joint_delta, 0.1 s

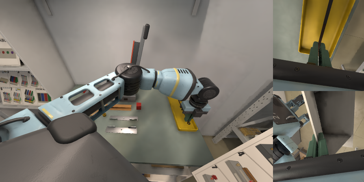R joints 154 65 -111 107 -40 107 -8, 353 -311 281, -41 28 -87, 72 -49 -50, 3. L joints 116 5 -100 65 95 -81 -86, 573 3 52, 0 -1 -100, 57 -82 1, 5. Torso joints 426. Base. Head 37 39. Camera 172 51 486, 62 46 -63, 60 -80 0

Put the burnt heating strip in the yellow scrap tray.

R500499500498503501500498 L493500499491497504492496 B500500500 E500500
